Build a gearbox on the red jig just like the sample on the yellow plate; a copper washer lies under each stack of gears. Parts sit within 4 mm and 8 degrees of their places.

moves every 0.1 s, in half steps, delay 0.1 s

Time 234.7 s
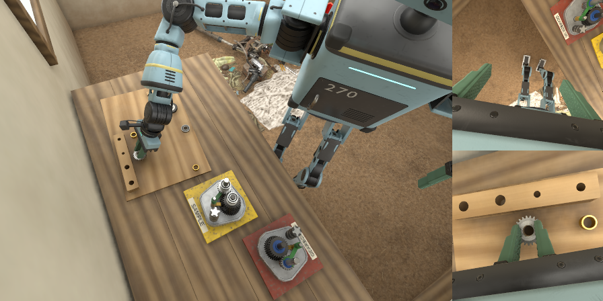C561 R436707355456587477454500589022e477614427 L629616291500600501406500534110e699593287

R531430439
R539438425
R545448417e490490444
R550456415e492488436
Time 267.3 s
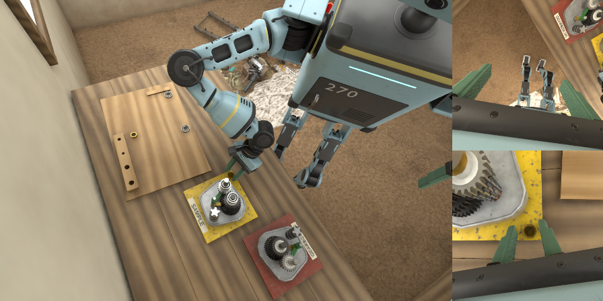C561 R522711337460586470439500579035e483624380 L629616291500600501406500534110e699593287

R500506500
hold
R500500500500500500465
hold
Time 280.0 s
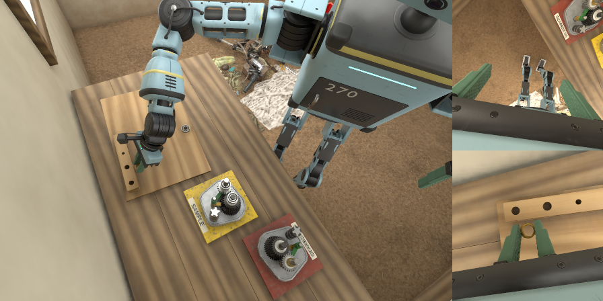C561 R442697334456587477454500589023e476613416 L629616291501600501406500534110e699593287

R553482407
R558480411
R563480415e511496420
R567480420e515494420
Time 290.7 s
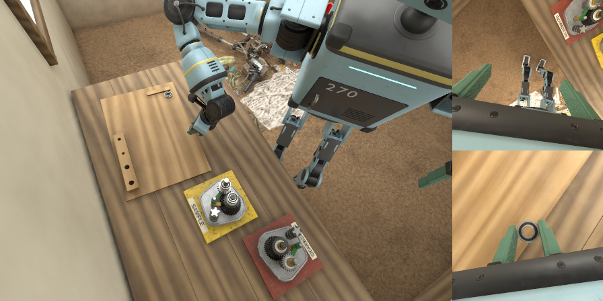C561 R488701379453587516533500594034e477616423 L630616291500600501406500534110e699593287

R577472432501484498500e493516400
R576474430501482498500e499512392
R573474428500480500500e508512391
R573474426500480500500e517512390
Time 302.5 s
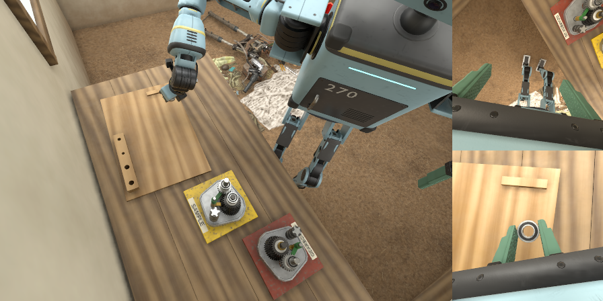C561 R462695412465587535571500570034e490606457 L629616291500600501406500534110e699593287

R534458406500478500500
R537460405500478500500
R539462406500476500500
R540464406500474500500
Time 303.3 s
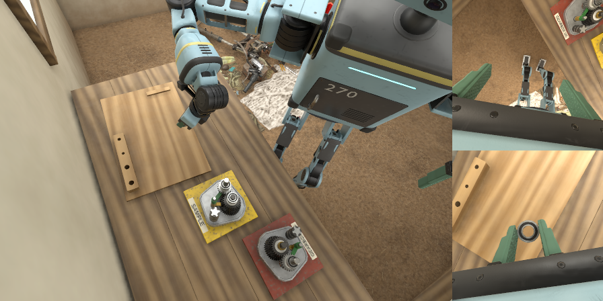C561 R478679372454586521542500591034e478610433 L629616291501600501406500534110e699593287

R549474407500472500500e487498406
R551474406500472500500e492500404
R557480409501470498500e499500402
R557480409498470499500e504496405
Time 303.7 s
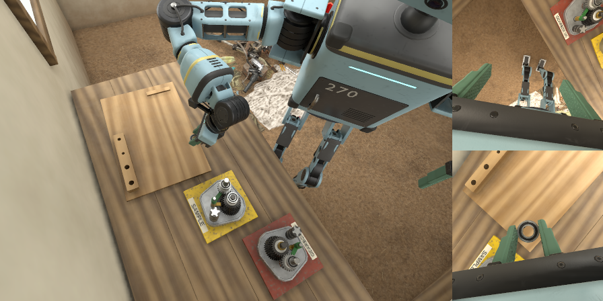C561 R490673352451587511521499598034e475611412 L629616291501600501406500534110e699593287

R559484408498472499500
R560488410500472500500
R564488412500472500500
R568492413500472500500
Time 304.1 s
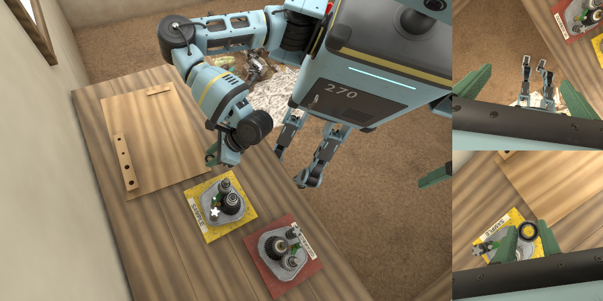C561 R503670331450587500499500600034e478610390 L629616291501600501406500534110e699593287

R570494414498472499500
R570496414498472499500e541494415
R571500417500474500500e547494418
R572502419500476500500e551500422
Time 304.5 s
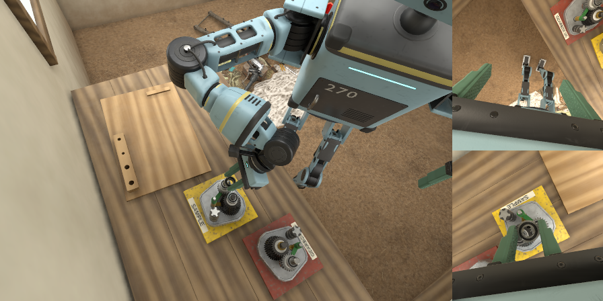C561 R518669312451587490479500598034e486610369 L629615291501600501406500534110e699593287

R574504420498478499500e555504428
R576506421498478499500e558504431
R577510421498480499500e564506433
R577514423498482499500e569510437
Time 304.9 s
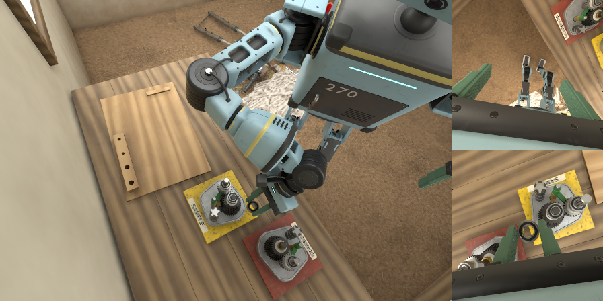C561 R535670294454587482462499593034e498611353 L629616291501600501406500534110e699593287

R574514424498486499500
R573520428498490499500
R563524441
R549526455
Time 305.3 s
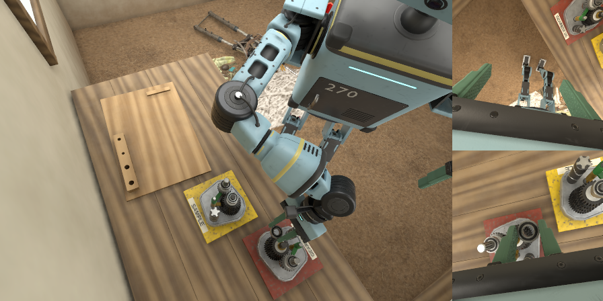C561 R552675277456587478454500589034e518615337 L630616291501600501406500534110e699593287

R529524471
R514520486
R504512495
hold
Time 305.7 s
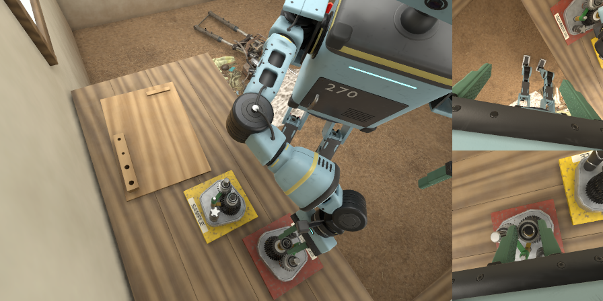C561 R557679273456587477454500589034e524617335 L629616291500600501406500534110e699593287

hold
hold
R500504500
R500508500
R500514500
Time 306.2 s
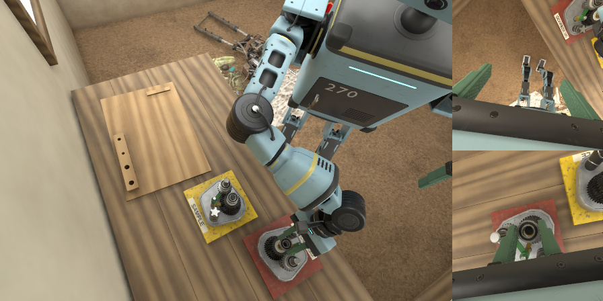C561 R557680273456587477454500589034e524617335 L630616291500600501406500534110e699593287

R500516500
R500514500
R500510500
hold
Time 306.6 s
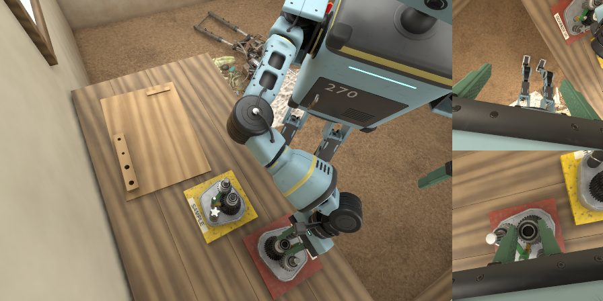C561 R557683273456587477454500589034e524619335 L630616291500600501406500534110e699593287

hold
hold
R500506500
R500512500
R500512500
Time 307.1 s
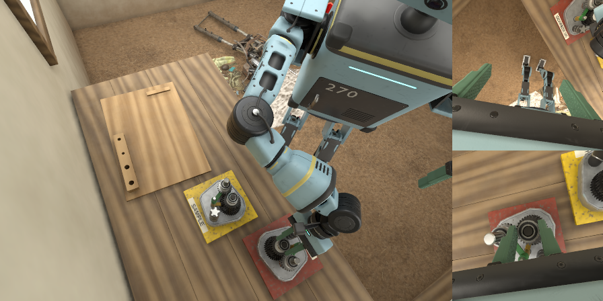C561 R557684273456587477454500589034e525620335 L630616291500600501406500534110e699593287

R500508500
hold
R500502500
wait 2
R500500500500500500510
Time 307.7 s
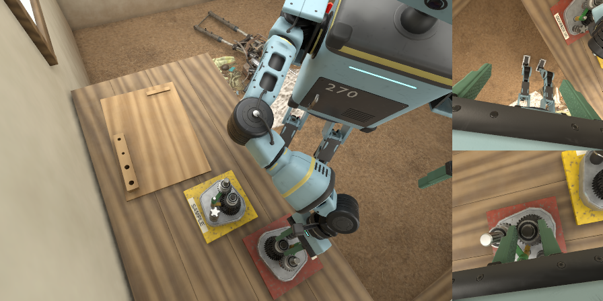C561 R557686273456587477454500589034e525621335 L630616291500600501406500534110e699593287

R500496500500500500507
R500486500
R502472501
R503450508
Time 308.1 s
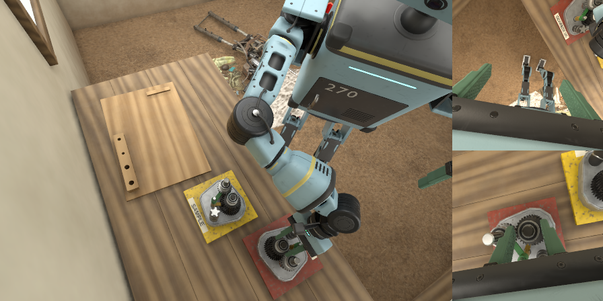C561 R557683273456587477454500589041e524619335 L629616291500600501406500534110e699593287

R507434520
R514434545e481460505
R524444568502500501539e480462507
R530458581e487450505
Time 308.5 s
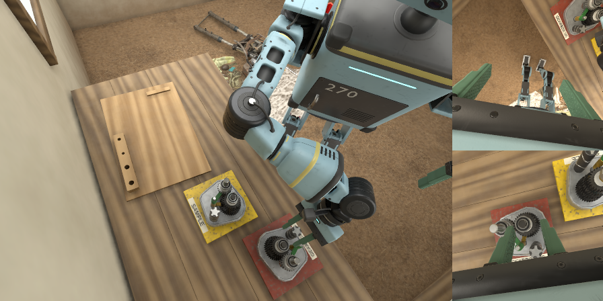C561 R560669282456587477454500589049e520611336 L629616291500600501406500534110e699593287

R530472586e494438504
R531484588e499450502
R531492588e504456500
R525496575e510468497
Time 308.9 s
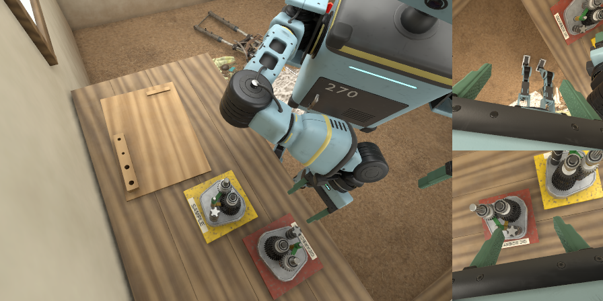C561 R567664301456587476454501589080e520600336 L630616291500600501406500534110e699593287

R520496558e510486497
R514500540e510492497
R509502525e507488499
R504502512e507488499
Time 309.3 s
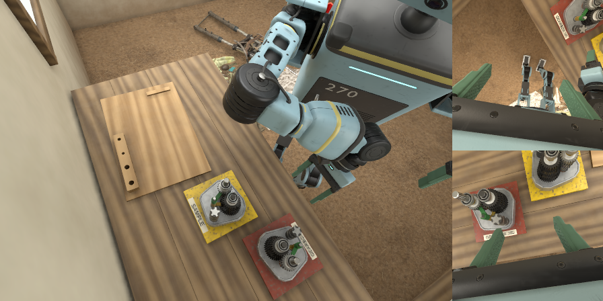C561 R570664310456587477454500589080e522597336 L629616291500600501406500534110e699593287

Re503496499
hold
hold
hold
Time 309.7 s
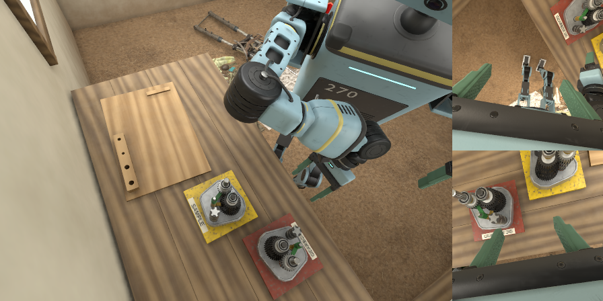C561 R570664311456587477454500589080e522596336 L630616291500600501406500534110e699593287

hold
hold
hold
hold
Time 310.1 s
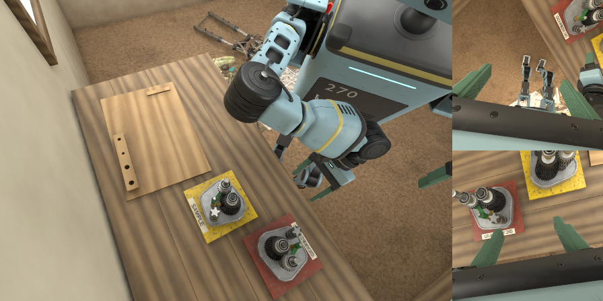C561 R570664311456587477454500589080e522596336 L630616291500600501406500534110e699593287

hold
hold
hold
hold
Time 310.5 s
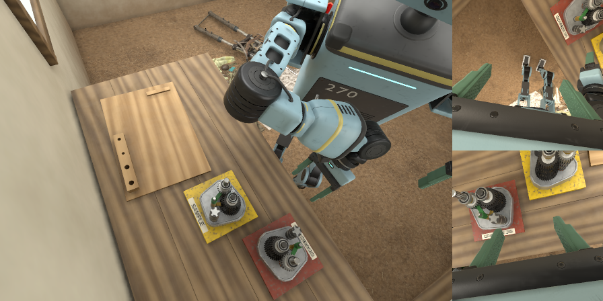C561 R570664311456587477454500589080e522596336 L630616291500600501406500534110e699593287

done
